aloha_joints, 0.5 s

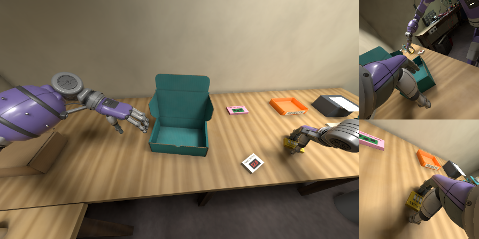R joints 43 87 -42 101 45 -46 68, 453 -506 16, 0 0 -100, 85 -53 0, 71, tips 15 4 125, 21 90 126, 4 90 126, -13 91 122. L joints 76 58 -50 97 118 -77 -68, 448 178 122, -3 -24 -97, 10 96 -25, 90, tips 15 6 124, 21 -99 125, 4 -99 125, -12 -100 121. Torso joints 441. Base. Head 0 46. Camera 163 0 475, 69 0 -72, 0 -100 0
[1.333, 1.012, -0.872, 1.685, 2.067, -1.340, -1.190, 0.94, 0.015, 0.006, 0.124, 0.021, -0.099, 0.125, 0.004, -0.099, 0.125, -0.012, -0.100, 0.121, 0.755, 1.516, -0.741, 1.769, 0.782, -0.805, 1.180, 0.74, 0.015, 0.004, 0.125, 0.021, 0.090, 0.126, 0.004, 0.090, 0.126, -0.013, 0.091, 0.122, 0.441, 0.000, 0.000, 0.000, -0.001, 0.804]

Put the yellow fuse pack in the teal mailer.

[1.333, 1.012, -0.872, 1.684, 2.067, -1.340, -1.190, 0.94, 0.015, 0.006, 0.125, 0.022, -0.100, 0.126, 0.004, -0.099, 0.125, -0.012, -0.100, 0.121, 0.756, 1.517, -0.741, 1.769, 0.783, -0.805, 1.180, 0.59, 0.015, 0.011, 0.125, 0.021, 0.083, 0.126, 0.004, 0.080, 0.126, -0.012, 0.084, 0.122, 0.441, 0.000, 0.000, 0.000, 0.000, 0.804]
